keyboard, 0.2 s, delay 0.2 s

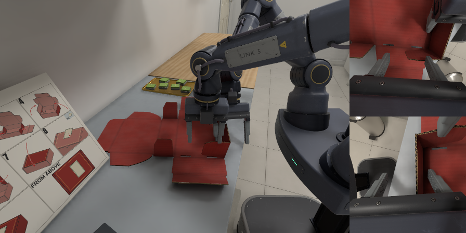R 176 446 567, 6 89 -45, -100 8 2, 84. L 78 388 508, 1 100 0, 100 -1 -8, 74. Base. Camera 468, -1 53 85, 100 2 0

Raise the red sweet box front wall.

R> a17 f2 s1 e2 j3 x1
